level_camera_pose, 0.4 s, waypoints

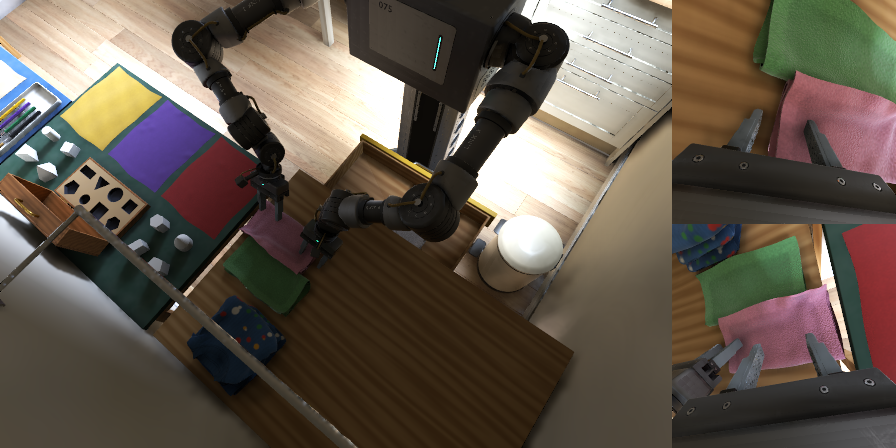R -278 1071 476, -14 86 -48, -78 21 59, 58. L -164 1147 357, -41 87 -28, -78 -18 60, 58. Base. Camera 1949, -7 93 37, 100 8 0
R431768369486586452422521559058 L459787339459587472422482560058 B500500500

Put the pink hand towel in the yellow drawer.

L458787340457586474422479560041
